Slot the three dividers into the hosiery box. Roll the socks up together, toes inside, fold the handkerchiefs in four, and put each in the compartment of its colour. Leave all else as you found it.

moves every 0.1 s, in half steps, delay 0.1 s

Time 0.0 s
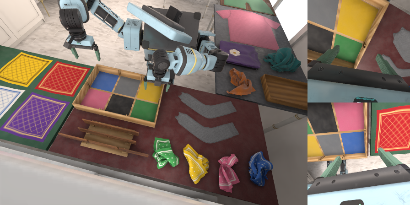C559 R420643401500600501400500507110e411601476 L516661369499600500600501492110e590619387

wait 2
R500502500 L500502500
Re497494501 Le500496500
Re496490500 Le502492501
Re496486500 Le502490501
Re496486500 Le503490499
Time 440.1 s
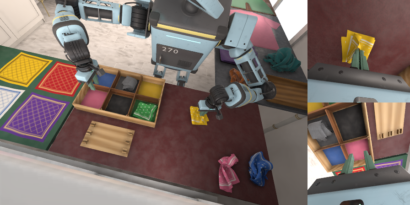C559 R439648358503600499477499403033e407591430 L588683342500600499400500496001e662643359

R571496489493506478500 L486442497500480500500e491450462
R571496489493506478500 L487442495500480500500e490446464
R571494489492508477500 L485442494500478500500e490444466
R573494489492508476504 L485442494500476500500e486450469
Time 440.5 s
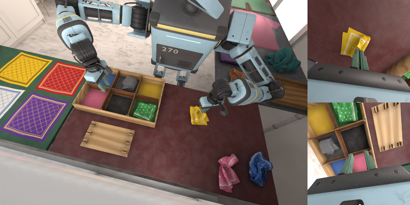C559 R454647356519598493473499404033e407591428 L586671341500600499402500482001e661632351

R573494489494506476500 L486444492502474501500e487452473
R571494489493506478500 L485444490502472501500e486448475
R571492489492506477500 L485442490500472500500e485448477
R570494490492506476503 L484444492499474502500e486448480
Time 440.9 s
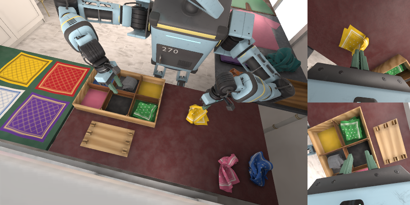C559 R470646354535593487467499405037e407591425 L583658340500600500407500463001e658620345

R571496489492506476500 L484444492500474500500e484448481
R570496486492506477500 L485444490500474500500e485444483
R570496484492506477500 L485442490500474500500e488450487
R568500483492504477500 L486444491502474501500e485454490
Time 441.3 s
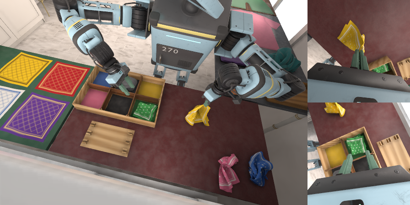C559 R486645352550584480463499407040e408591421 L579646338500600499417500445001e654608341

R568500479491502479500 L486442491500472500500e488446493
R567504476491502479500 L487444489500472500500e485448494
R567504476491502479500 L488444487500470500500e488446498
R565506476491502479500 L490444488500470500500e487448499
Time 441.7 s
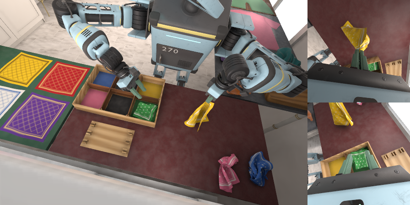C559 R501645347562574473461500408040e410592414 L576633336501600499430500429001e651597339

R565504476491502479500 L492442488499470502500e489452502
R565504476491502479500 L492444488500468500500e492448505
R565504476490502481500 L492444486500468500500e489448506
R565504476488502480500 L491444486500468500500e486454508
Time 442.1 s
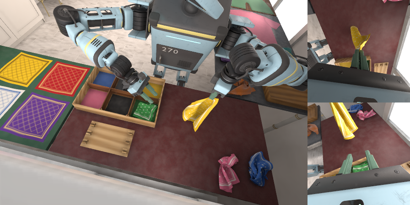C559 R515646342572562468459500409040e414594403 L574621333501600499449500414001e648586340

R564506478491500479500 L492446486502468501500e488450510
R562504479491500479500 L492446486500470500500e488454510
R550502481491502484500 L493454491499476502500e487470506
R533502487496502488500 L496468494500482500500e490482503
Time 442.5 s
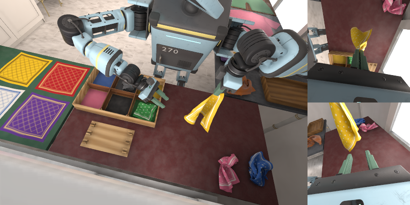C559 R530647337580548464459500409040e420599393 L573609330500600500470500404001e645575342

R516500491498502493500 L498482495e495488502
L499496497
L500502500500500500500
hold
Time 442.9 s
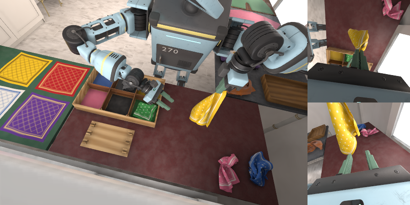C559 R534647335582542462458501409040e422607390 L572604329500600500478500402001e644573342

hold
hold
hold
hold
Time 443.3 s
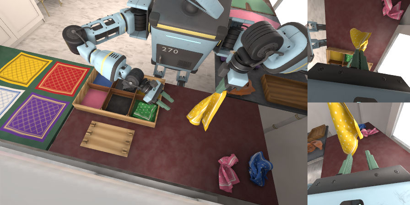C559 R534647335582542462458501409040e422607390 L572604329500600500478500402001e644573342

hold
hold
hold
hold
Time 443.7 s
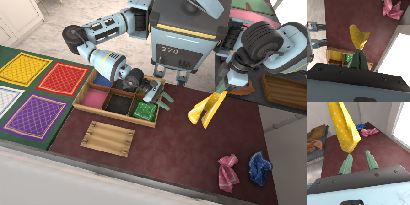C559 R534647335582542462458501409040e422607390 L572604329500600500478500402001e644573342

hold
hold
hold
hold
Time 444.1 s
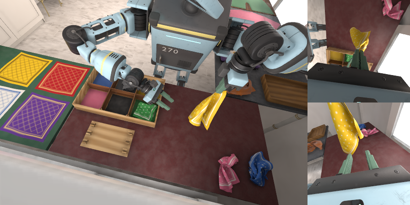C559 R534647335582542462458501409040e422607390 L572604329500600500478500402001e644573342

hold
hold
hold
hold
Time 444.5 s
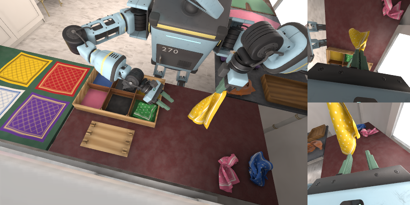C559 R534647335582542462458501409040e422607390 L572604329500600500478500402001e644573342

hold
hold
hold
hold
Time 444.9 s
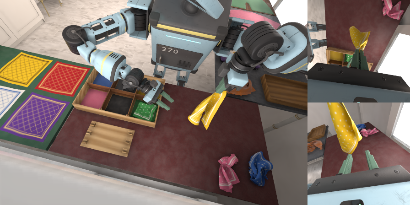C559 R534647335582542462458501409040e422607390 L572604329500600500478500402001e644573342

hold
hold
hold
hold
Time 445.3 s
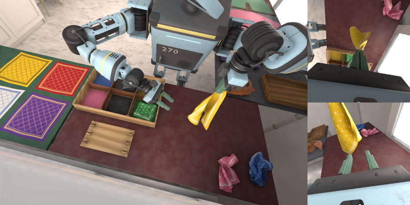C559 R534647335582542462458501409040e422607390 L572604329500600500478500402001e644573342

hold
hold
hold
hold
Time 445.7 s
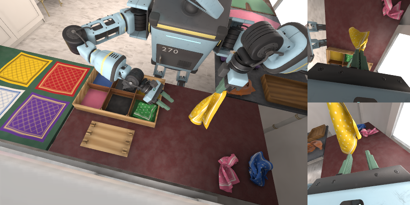C559 R534647335582542462458501409040e422607390 L572604329500600500478500402001e644573342

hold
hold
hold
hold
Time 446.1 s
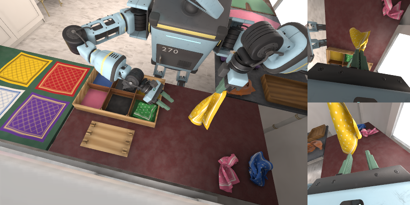C559 R534647335582542462458501409040e422607390 L572604329500600500478500402001e644573342

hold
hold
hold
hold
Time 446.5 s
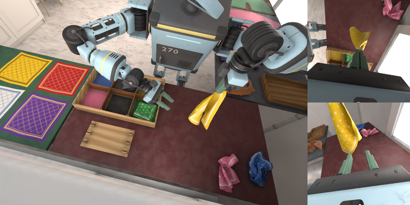C559 R534647335582542462458501409040e422607390 L572604329500600500478500402001e644573342

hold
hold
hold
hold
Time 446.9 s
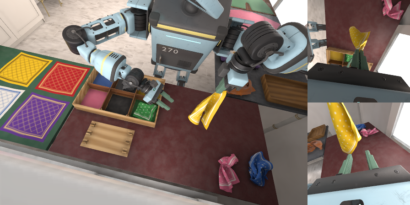C559 R534647335582542462458501409040e422607390 L572604329500600500478500402001e644573342

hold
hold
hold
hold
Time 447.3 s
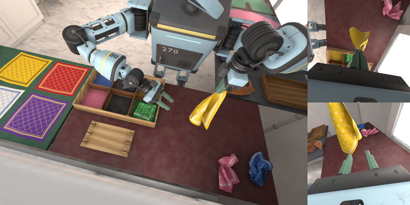C559 R534647335582542462458501409040e422607390 L572604329500600500478500402001e644573342

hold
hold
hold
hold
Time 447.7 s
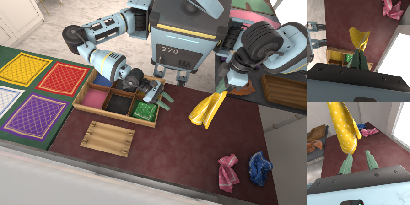C559 R534647335582542462458501409040e422607390 L572604329500600500478500402001e644573342

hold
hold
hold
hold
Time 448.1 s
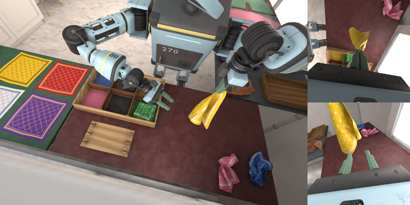C559 R534647335582542462458501409040e422607390 L572604329500600500478500402001e644573342

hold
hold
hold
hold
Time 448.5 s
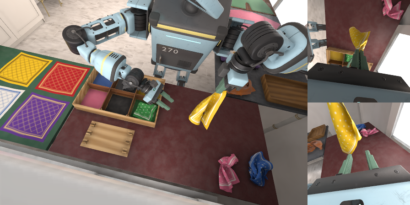C559 R534647335582542462458501409040e422607390 L572604329500600500478500402001e644573342

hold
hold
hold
L499500502500492500500
L500500506500484500500
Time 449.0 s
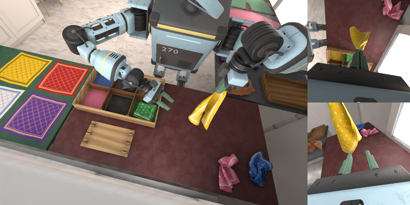C559 R534647335582542462458501409040e422607390 L572604329500600500478500402001e644573342

L498500510500478500500
L498498510500472500500
L498498510500468500500
L499500513500468500500
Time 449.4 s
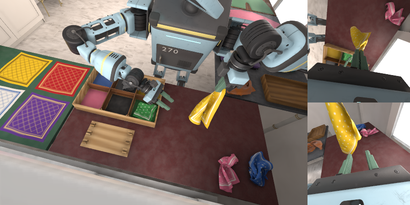C559 R534647335582542462458501409040e422606390 L572604331500600499497499400001e644571343

L499502513502468501500
L498500512502468501500e505486508
L498500512500468500500
L498498512500470500500
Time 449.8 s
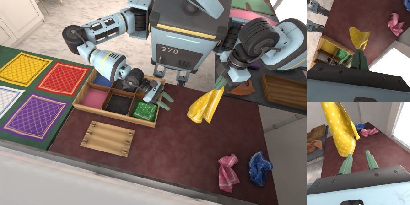C559 R534647335582542462458501409040e422606391 L571605333500600500518500402001e645570344

L499500513502470501500
L498500510499468502500
L498500510500468500500
L499500513500468500500
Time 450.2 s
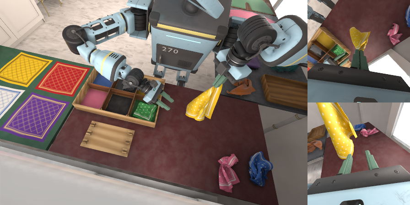C559 R534647335582542462458501409040e422606390 L571604336500600500541500409001e645568345

L499500513500470500500
L498500510502470501500
L499498508502474501500
L500500506500482500500
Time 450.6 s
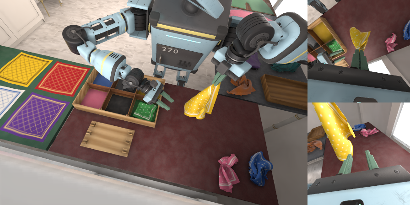C559 R534647335582542462458501409040e422606390 L571604338500600500561500421001e646566346

L499500504e504492506
L499500502500498500500
hold
hold
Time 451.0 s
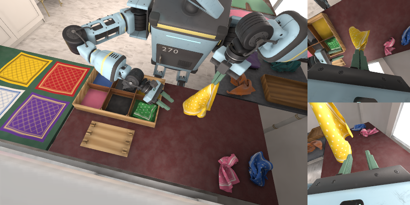C559 R534647335582542462458501409040e422606390 L571604339500600500568500426001e646565347

hold
hold
hold
hold
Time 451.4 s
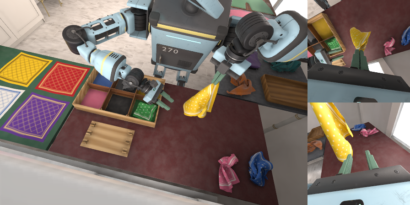C559 R534647335582542462458501409040e422606390 L571604339500600500568500426001e646565347

hold
hold
hold
hold
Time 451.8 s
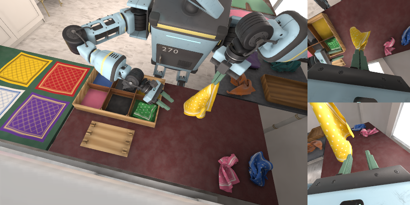C559 R534647335582542462458501409040e422606390 L571604339500600500568500426001e646565347

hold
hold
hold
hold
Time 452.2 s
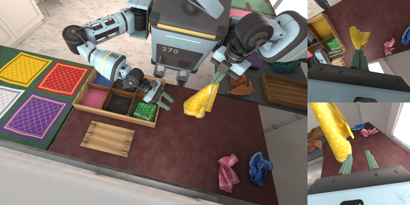C559 R534647335582542462458501409040e422606390 L571604339500600500568500426001e646565347

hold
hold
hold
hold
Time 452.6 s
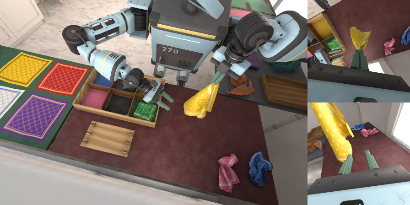C559 R534647335582542462458501409040e422606390 L571604339500600500568500426001e646565347

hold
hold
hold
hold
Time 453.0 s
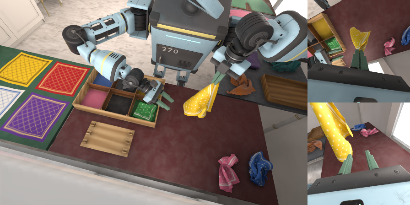C559 R534647335582542462458501409040e422606390 L571604339500600500568500426001e646565347

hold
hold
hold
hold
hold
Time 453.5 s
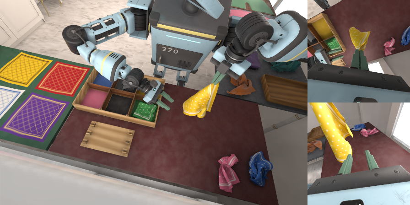C559 R534647335582542462458501409040e422606390 L571604339500600500568500426001e646565347

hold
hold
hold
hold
